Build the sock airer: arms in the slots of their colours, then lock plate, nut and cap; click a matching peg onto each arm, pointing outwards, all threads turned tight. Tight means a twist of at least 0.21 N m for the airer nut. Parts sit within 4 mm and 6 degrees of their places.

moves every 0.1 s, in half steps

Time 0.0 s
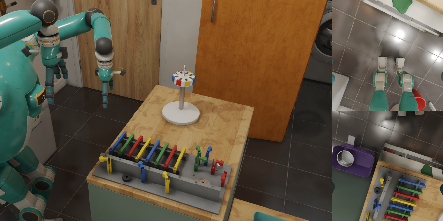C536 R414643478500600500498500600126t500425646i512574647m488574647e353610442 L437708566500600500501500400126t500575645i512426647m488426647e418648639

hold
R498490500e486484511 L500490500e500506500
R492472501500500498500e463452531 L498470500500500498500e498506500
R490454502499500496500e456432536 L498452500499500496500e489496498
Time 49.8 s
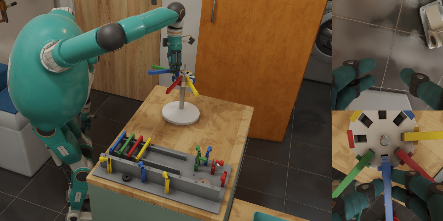C536 R507670564501600494530494405004t500489645i512510646m488510646e453616514 L378862695494599492481491402030t500524646i512477647m488477647e373731717

R500512500
R500510500
R500508500
R500510500
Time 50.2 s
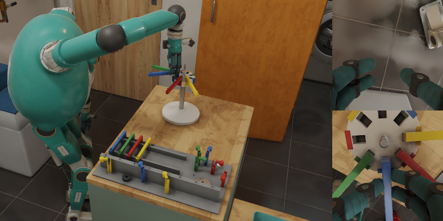C536 R507672564501600495529495404004t500489645i512510646m488510646e453617514 L378862695494599492481491402030t500524646i512477647m488477647e373731717

R500512498
R500512498
R500512500
R500512500
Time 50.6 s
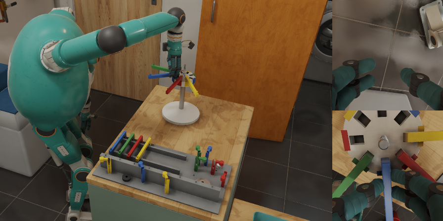C536 R507675564501600495529495404004t500489645i512510646m488510646e453618513 L378862695494599492481491402030t500524646i512477647m488477647e373731718

R500510500
R500508500
hold
R500502498
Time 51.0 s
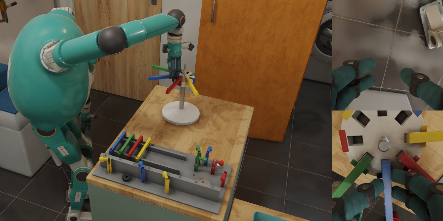C536 R507676564501600495529495404004t500489645i512510646m488510646e453618513 L378862695494599492481491402030t500524646i512477647m488477647e373731717

hold
hold
Rt500514494i500488495m500488495
Rt500505498i500496498m500496498
R500502500t500499500i500501500m500501500
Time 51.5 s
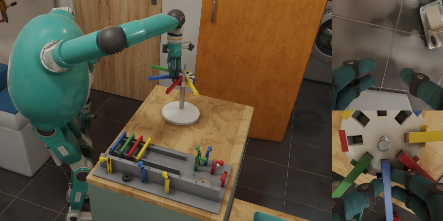C536 R507676564501600495529495404005t500488645i512510646m488510646e453618513 L378862695494599492481491402030t500524646i512477647m488477647e373731717

Rt500498500i500502500m500502500
Rt500497500i500503500m500503500
Rt500497500i500503500m500503500
Ri500504500
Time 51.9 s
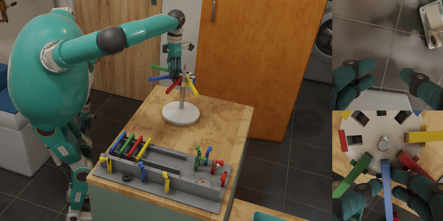C536 R507676564501600495529495404010t500485645i512512646m488513646e453618513 L378862695494599492481491402030t500524646i512477647m488477647e373731717

Rt500500499
Rt500501500
Rt500501500i500503501
R500496500
R500482500
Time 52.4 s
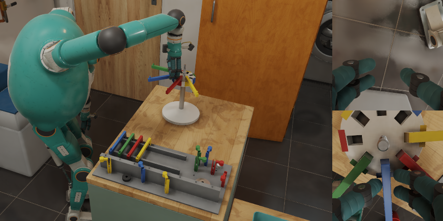C536 R507676564500600495529495404013t500485645i512516646m488515647e453618513 L378862695494599492481491402030t500524646i512477647m488477647e373731717

R499466496500498500500i500502500m500501500
R490446475500488500500t500499500i500501500
R479436449502476500500t500498500m500502500
R466454421502464500500
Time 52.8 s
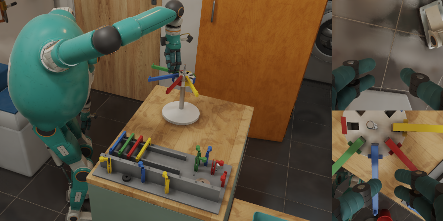C536 R504664556501600496540496409015t500484645i512517646m488516647e450617510 L378862695494599492481491402030t500524646i512477647m488477647e373731718

R458488400502454500500t500499501
R454514390502450502500t500499501
R454530390502452502500
R457542396502452502500
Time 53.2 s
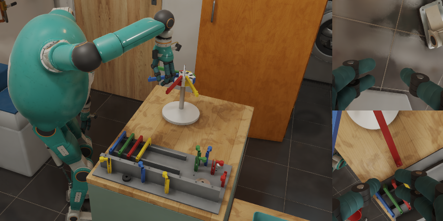C536 R495668533502600498570498428017t500482646i512517646m488517647e436624494 L378862695494599492481491402030t500524646i512477647m488477647e373731717

R458552402500454502500
R461564407500456502500
R464574413500460502500
R468584424500464502500
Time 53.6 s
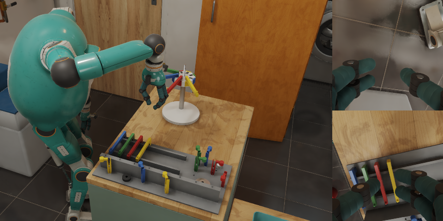C536 R488682513500600499588499453017t500482646i512517646m488517647e421633483 L378862695494599492481491402030t500524646i512477647m488477647e373731717

R473590438500470500500
R482584456500480500500e467526483
R489574473500488500500
R496552489500494500500
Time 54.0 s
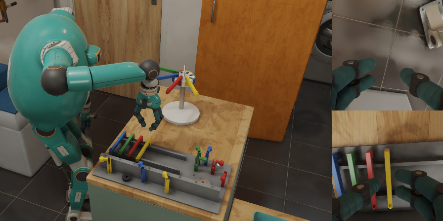C536 R484699505500600500594500466017t500482646i512517646m488517647e414638480 L378862695494599492481491402030t500524646i512477647m488477647e373731718

R497532496
R500516500
hold
hold
hold
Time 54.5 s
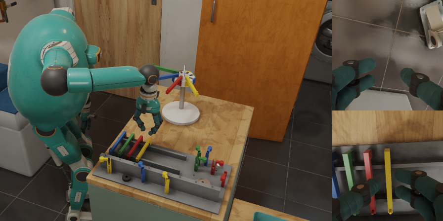C536 R484702505500600500594500466017t500482646i512517646m488517647e413638480 L378862695494599492481491402030t500524646i512477647m488477647e373731718

R502516500
R502534500
R500548500
R500554500
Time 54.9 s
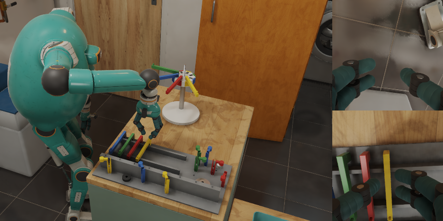C536 R485709505500600500594500466017t500482646i512517646m488517647e414638480 L378862695494599492481491402030t500524646i512477647m488477647e373731718

R500550500
R500540500t500505500i500496500m500496500
R500526500t500506500i500495500m500495500
R500516500t500506500m500495500
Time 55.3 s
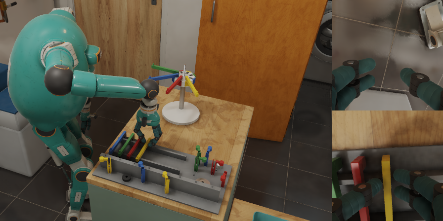C536 R484717505500600500594500466011t500486646i512514647m488514647e416638480 L378862695494599492481491402030t500524646i512477647m488477647e373731718

R500508500t500506500i500495500m500495500
Rt500501500i500498500m500495500
Rt500505498i500497499m500496499
Rt500513494i500491496m500491496
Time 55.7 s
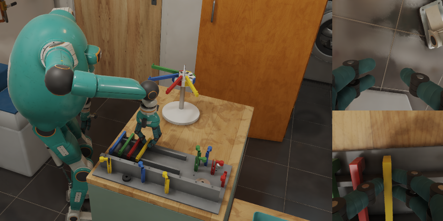C536 R484718505500600500594500466007t500488646i512512647m488511647e417638480 L378862695494599492481491402030t500524646i512477647m488477647e373731718

Rt500521489i500485493m500486493
Rt500521488i500484492m500485492
Rt500521489i500484493m500484493
Rm500483492
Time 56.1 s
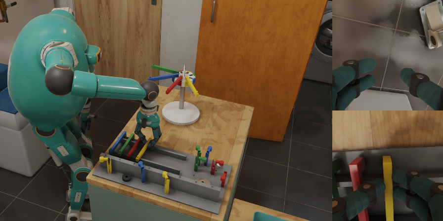C536 R484718505500600500594500466004t500490645i512511646m488511646e417638480 L378862695494599492481491402030t500524646i512477647m488477647e373731718

R500490500
R500474500
R503446504500502498500
R503414508497506494500
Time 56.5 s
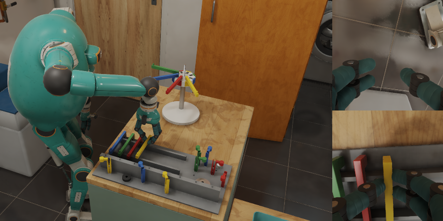C536 R485713505500600500594500466004t500490645i512511646m488511646e415638480 L378862695494599492481491402030t500524646i512477647m488477647e373731718

R506392513496514490500
R510384521496526489500
R518386533498542488500
R524390545500556488500
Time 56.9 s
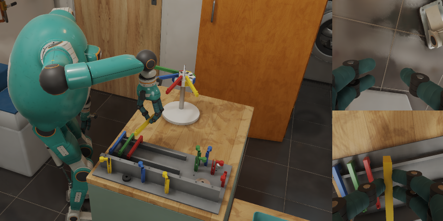C536 R487689509509600497585491448004t500490645i512511646m488511646e414637480 L378862695494599492481491402030t500524646i512477647m488477647e373731718

R532396555504568487500
R537402563508580486500
R541414570512590488500e559458534
R544424576516596487500e560452540
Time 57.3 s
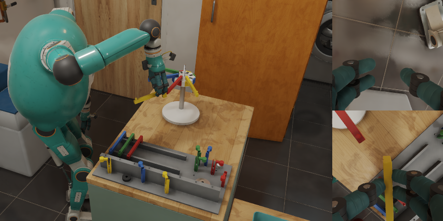C536 R494668523516599495543488410004t500490645i512511646m488511646e424630485 L378862695494599492481491402030t500524646i512477647m488477647e373731718

R546434577518598489500e559452547
R546446577521600492500
R546456577521600494500
R546460577522598496500
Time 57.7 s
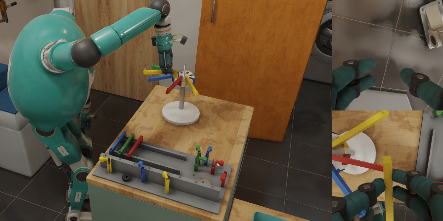C536 R504655540519598496471502404004t500490645i512511646m488511646e437620496 L378862695494599492481491402030t500524646i512477647m488477647e373731718

R546470577522598500500
R546476577523600502500e551462570
R548482577521600504500e548462577
R548486577519600505500
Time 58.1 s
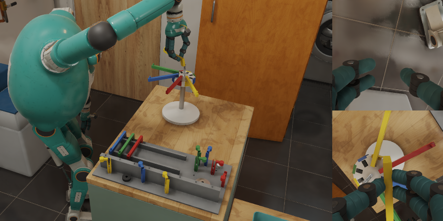C536 R513649557516599499415513449004t500490645i512511646m488511646e448612512 L378862695494599492481491402030t500524646i512477647m488477647e373731718

R548498577518598509500
R548508577515598514500
R545524573509594519500
R542550566504586524500
